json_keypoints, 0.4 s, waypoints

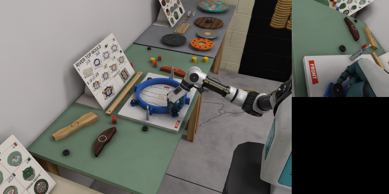R 480 -383 51, 0 0 -100, 70 71 0, 19, tips 13 24 125, 17 69 126, 7 45 70, -10 42 61, -21 41 56. Base. Camera 203 648 970, 31 -72 -61, -92 -39 -1
{"arm": {"points": [479.3, -383.3, 170.9, 466.0, -396.5, 50.8, 493.0, -369.0, 50.9], "thumb": [13.3, 23.5, 124.8], "index": [17.5, 69.4, 125.9], "middle": [7.0, 44.8, 69.6], "ring": [-10.1, 42.0, 61.4], "little": [-21.3, 41.0, 55.9]}, "base": [0.0, 0.0, 0.000]}

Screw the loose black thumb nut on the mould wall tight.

{"arm": {"points": [479.6, -383.2, 170.9, 471.9, -390.6, 50.8, 487.4, -374.7, 50.9], "thumb": [1.8, 36.1, 124.2], "index": [29.7, 57.4, 125.0], "middle": [7.0, 44.7, 68.7], "ring": [-10.2, 42.0, 61.3], "little": [-20.9, 41.0, 56.1]}, "base": [0.1, 0.1, 0.000]}
